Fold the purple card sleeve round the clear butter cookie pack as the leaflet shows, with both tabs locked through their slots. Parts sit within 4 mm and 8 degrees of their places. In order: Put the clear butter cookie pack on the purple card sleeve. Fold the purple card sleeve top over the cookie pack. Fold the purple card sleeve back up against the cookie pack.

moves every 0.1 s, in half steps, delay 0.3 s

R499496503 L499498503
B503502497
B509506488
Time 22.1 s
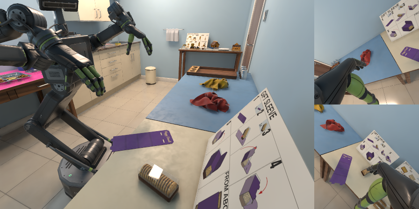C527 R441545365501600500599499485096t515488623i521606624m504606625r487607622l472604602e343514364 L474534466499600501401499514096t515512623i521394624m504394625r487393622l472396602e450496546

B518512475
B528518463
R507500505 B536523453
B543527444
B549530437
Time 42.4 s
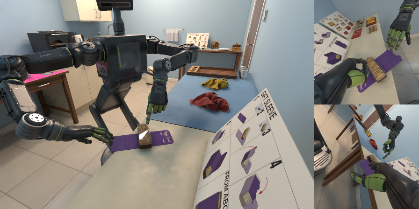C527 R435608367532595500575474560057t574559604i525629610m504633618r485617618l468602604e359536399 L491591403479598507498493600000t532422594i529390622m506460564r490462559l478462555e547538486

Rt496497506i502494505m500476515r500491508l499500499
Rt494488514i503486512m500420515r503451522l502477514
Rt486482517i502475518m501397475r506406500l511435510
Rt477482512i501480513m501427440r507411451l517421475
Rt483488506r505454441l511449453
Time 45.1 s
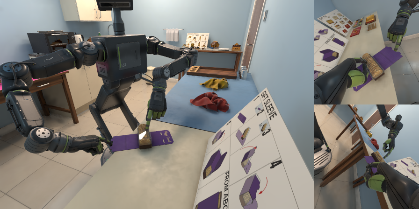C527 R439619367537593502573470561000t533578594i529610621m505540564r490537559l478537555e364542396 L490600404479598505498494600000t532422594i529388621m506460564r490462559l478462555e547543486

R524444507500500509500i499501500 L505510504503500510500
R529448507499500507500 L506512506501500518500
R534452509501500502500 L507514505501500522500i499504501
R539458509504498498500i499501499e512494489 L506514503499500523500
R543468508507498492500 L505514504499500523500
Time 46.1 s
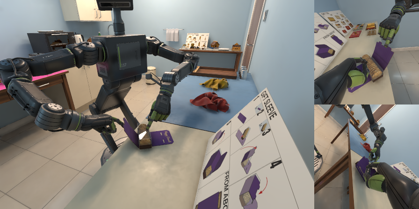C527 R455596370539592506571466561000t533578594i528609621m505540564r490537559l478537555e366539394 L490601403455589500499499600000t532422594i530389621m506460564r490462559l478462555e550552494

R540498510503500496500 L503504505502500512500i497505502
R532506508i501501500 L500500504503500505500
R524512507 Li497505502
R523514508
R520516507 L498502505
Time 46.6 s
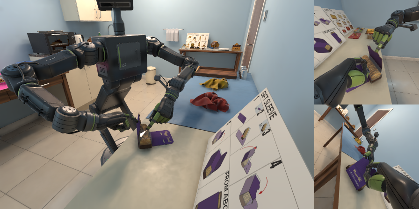C527 R469595373547588512567456560000t533578594i528610622m505540564r490537559l478537555e373543390 L491602404439579498499502600000t532422594i529390621m506460564r490462559l478462555e551559499

R515516506i500501499
R507510505 Li498504501
Ri500499500
hold
R501498502
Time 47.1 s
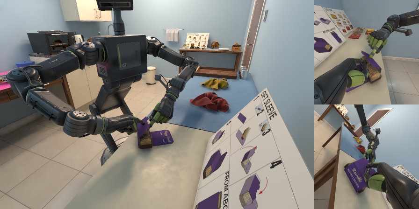C527 R474599374547588512567456560000t533578594i529611621m505540564r490537559l478537555e378546388 L490602404439579498498501600000t532422594i528391622m506460564r490462559l478462555e551559499

R501498502498500501500 Li499503501
Ri500498501
hold
R504500503 L500504504
R506504503
R506506503i500498501
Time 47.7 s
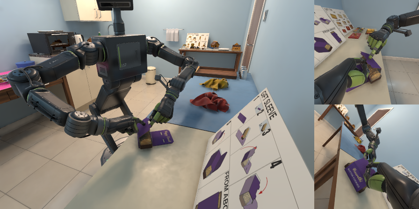C527 R475600374547588512567456560000t533578594i529611621m505540564r490537559l478537555e378546388 L490602404439579498498501600000t532422594i528391621m506460564r490462559l478462555e551559499

R506504503
R506504503 Lt501500500
hold
hold
R499500503 L496494502501502511500t502500500i497504502
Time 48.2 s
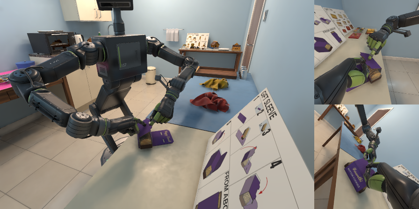C527 R476600374547587512566456560000t533578594i529610621m505540564r490537559l478537555e379546388 L491602404439579498498501600000t532422594i529390621m506460564r490462559l478462555e551559499

R499498503 L499488503499502519500
R499498503i498498500 L515478508500500504500
R499500503 L533472511502500483500i500499499
R499506503 L544478515504500470500i502497499
R499514503i500497501 L544488515507500467500t499500500i502497499
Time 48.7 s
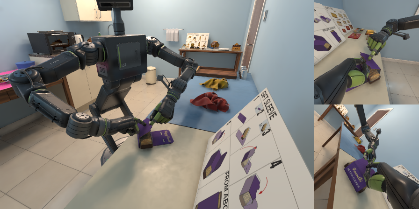C527 R476600374547587512566456560000t533578594i529611621m505540564r490537559l478537555e379547388 L490601404433574498499502600000t532422595i527393623m506460564r490462559l478462555e550562500

R499518503 L542496511507500467500i501498499
R499516503i500496502 L540506510506500465500
R496514502 L539510509508500464500
R496510502i501496502e501512502 L537510510508500464500
R496510502e499514503 L535510511506500465500e497464486
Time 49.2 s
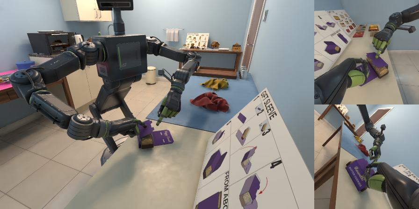C527 R476603374547588512567456560000t533578594i528610621m505540564r490537559l478537555e379547388 L502598407453588501498498600000t533422595i529391622m506460564r490462559l478462555e555550501

R497510504 L534514509506500465500
R499508503 L535524506506500469500
Ri502493502 L531534506506500474500
Ri502492503 L522530506504500482500
Ri502491503 L510522506501500490500
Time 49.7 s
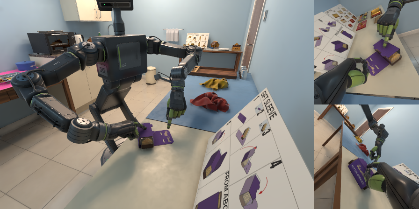C527 R475605374547587512567456560000t533578594i527613620m505540564r490537559l478537555e379550389 L514602409485599507497492600000t533422595i529390621m506460564r490462559l478462555e555541497

Ri502490503 L502518504
Ri502489504 L499516503
L499510503
hold
Ri502489504
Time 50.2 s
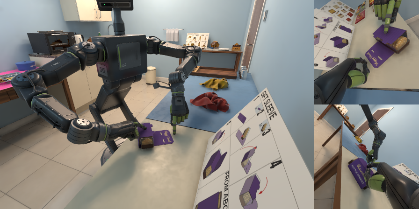C527 R475606374548587512566455560000t533578594i528613620m505540564r490537559l478537555e380550389 L519610410499599511495489599000t533422595i529390621m506460564r490462559l478462555e554542495

Ri502488504
R497508504
R495508503i502488504
R492510502i502487504
R490510503
R489510501i502486504
Li500500501
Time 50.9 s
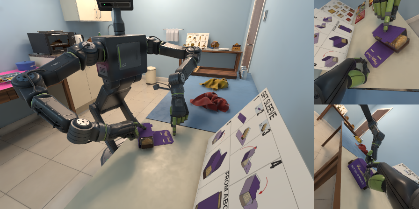C527 R475605374548587512566455560000t533578594i529612621m505540564r490537559l478537555e379550389 L519611410499600510495490599000t533422595i529390621m506460564r490462559l478462555e554542495

R495510503i502485504
hold
Ri502484504
Ri502484505 L498500501i500501500
Ri502484505 L489500497
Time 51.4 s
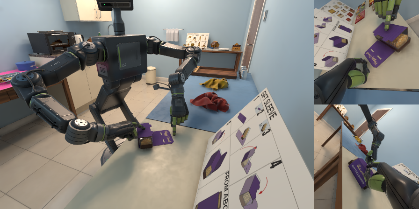C527 R474606374548587513567455559000t533578594i529612620m505540564r490537559l478537555e379550389 L519611410499600510495490599000t533422595i529390622m506460564r490462559l478462555e554542495

L481500494
Ri502483505 L480500497501500502500i501499499
Ri501483505 L486500499500500504500
Ri501482505 Li503499499
L494500501499502503500
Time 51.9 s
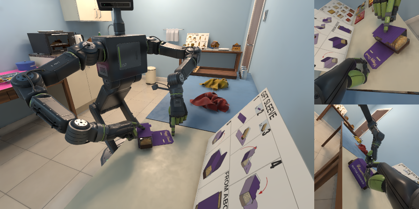C527 R474605374548587513566454559000t533578594i529612621m505540564r490537559l478537555e379550389 L517611409499600510495490599000t533422595i528390622m506460564r490462559l478462555e553543494

L494496501499502503500i504499500
L494490501i505500500
Ri500482505 L494482501i505499500
L494476501499502503500i505499500
L488466499i506499500
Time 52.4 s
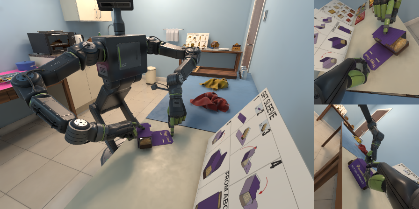C527 R474605374548587513566454559000t533578594i529611621m505540564r490537559l478537555e379550389 L516611409497600509494491599000t533422595i526390621m506460564r490462559l478462555e553543494

L484458500500504500500i506499499
L478456498502504499500i506498499
Ri500483504 L476456497502504499500
L469458497501504497500i506499499
L464460497i506498498
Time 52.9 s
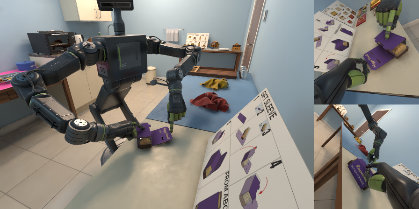C527 R474605374548586513566454559000t533578594i529610621m505540564r490537559l478537555e379550389 L515605409497600509494490599000t533422595i528390622m506460564r490462559l478462555e553540494

L463464495
Ri499484504 L462470493502502499500i503501499
L462472493i502502500
L463476495i501501500
L469482497i501501500
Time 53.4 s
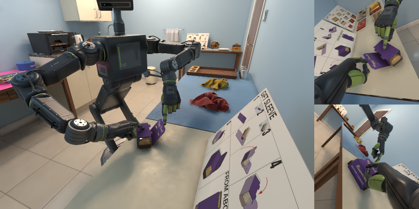C527 R474605374549586513566454559000t533578594i529609621m505540564r490537559l478537555e379550389 L508594408499599510495490599000t533422595i532388620m506460564r490462559l478462555e551533490

L473488496i498500501
L478492496i497500501
L478494498i499501501
L481494499i498500500
L484496500i498499500
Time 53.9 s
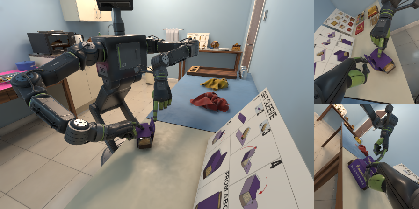C527 R474605374548586513566454559000t533578594i529610621m505540564r490537559l478537555e379550389 L499589406499599511495489599000t533422595i533390620m506460564r490462559l478462555e546530484

Ri500484504 L493498499
hold
hold
hold
hold
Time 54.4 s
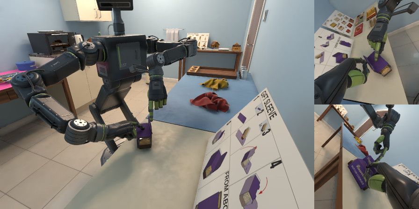C527 R474605374548586513566454559000t533578594i529610621m505540564r490537559l478537555e379550389 L494588405500599511495489599000t533422595i528391622m506460564r490462559l478462555e544530482

hold
L500500500
Ri500485505 Li501499499
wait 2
Ri500485504 Li501499500
R499510503i500486504 L502494504
R502504504 L506486503i501499500
R505494504i500485504 L511478503i501499500
R506480503 L514470504i500501500
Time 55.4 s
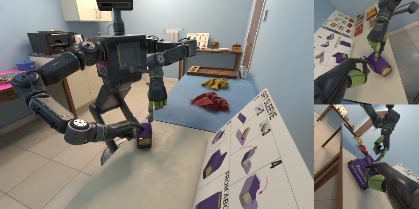C527 R474605374548586513566454559000t533578594i529610622m505540564r490537559l478537555e379550389 L494588405499599511495489599000t533422595i528390621m506460564r490462559l478462555e544530482

R498468501i499487503 L523464508
R483460498i498490502 L535462511
R469456497i499504499 L538464511
R456454494i500511498 L533470511
R456456494i500511497 L524480507
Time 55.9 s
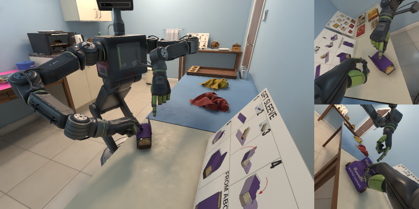C527 R474600374547588512567456560000t533578594i529595626m505540564r490537559l478537555e378548389 L499581405499599511495489599000t533422595i529391621m506460564r490462559l478462555e546526484

R463466495i501509497 L511490503
R476478497
hold
hold
hold
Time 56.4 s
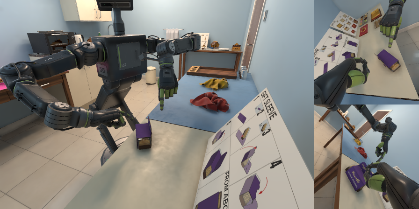C527 R463590372547588511567457560000t533578594i529608622m505540564r490537559l478537555e369542392 L505576407499599511495489599000t533422595i529391621m506460564r490462559l478462555e549524489

hold
hold
hold
L498498505
hold
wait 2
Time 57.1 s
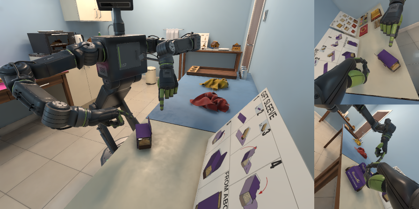C527 R463590372547588511567457560000t533578594i529609622m505540564r490537559l478537555e369541392 L505576407499599511495489599000t533422595i529391621m506460564r490462559l478462555e549524489

hold
hold
hold
hold
hold
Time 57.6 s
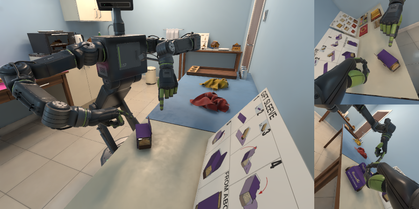C527 R463590372547588511567457560000t533578594i529609622m505540564r490537559l478537555e369541392 L505576407499599511495489599000t533422595i529391621m506460564r490462559l478462555e549524489

hold
hold
hold
hold
hold
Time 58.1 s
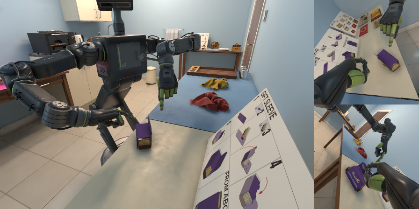C527 R463590372547588511567457560000t533578594i529609622m505540564r490537559l478537555e369541392 L505576407499599511495489599000t533422595i529391621m506460564r490462559l478462555e549524489

done
